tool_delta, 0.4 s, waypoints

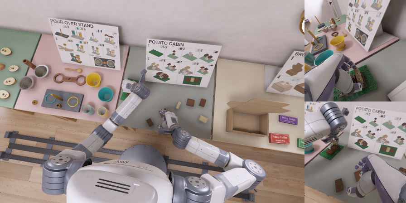R 45 982 164, -49 87 8, 16 0 99, 39, tips 15 9 124, 15 84 125, 6 43 74, -10 40 66, -21 39 59. L -133 1041 406, 10 93 35, 96 0 -28, 27, tips 15 -18 124, 16 -75 125, 7 -45 63, -10 -42 56, -22 -42 51. Base. Camera 1904, 0 96 27, 100 0 0

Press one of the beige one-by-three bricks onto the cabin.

R500500500t500500500i500500501m500500500r500500500l500500500 L496500507500500500485t501484497i502516497m500501501r499500500l500500501 B500500500
